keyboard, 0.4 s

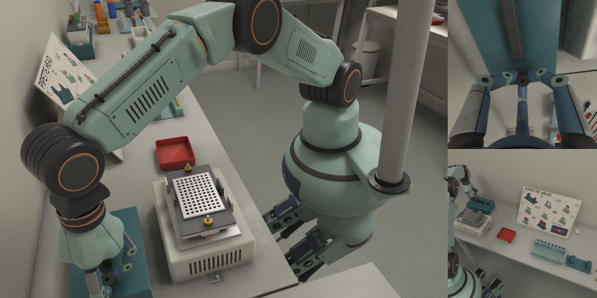R -196 496 319, 0 100 0, 94 0 -35, 20, tips 0 -18 147, 16 9 146, -16 9 146. Base. Camera 587, 0 59 81, 100 0 0

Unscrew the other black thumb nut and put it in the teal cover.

> f8 x1 thumb 0 -12 4 index 13 8 6 middle -13 7 6
